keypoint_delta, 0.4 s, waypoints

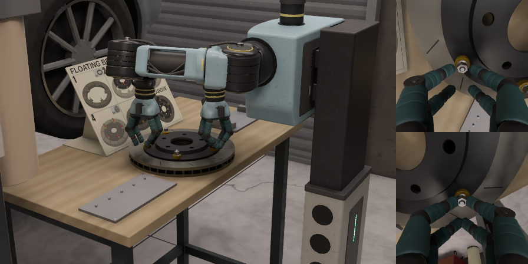R 55 632 1618, 4 99 -10, 93 0 38, 6, tips 19 -11 130, 19 12 130, -19 4 128, -19 -6 128. L -163 630 1638, -3 99 -9, 94 0 -34, 19, tips 18 18 131, 19 -18 131, -19 -18 131, -19 18 131. Base. Camera 1546, 0 35 94, 100 0 0

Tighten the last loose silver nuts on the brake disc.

R495499501484501524469501482t500521489i500469480m500475483r500524484 L506499501513500539532500469t500500500i500501500m500500500r500500500 B500500500
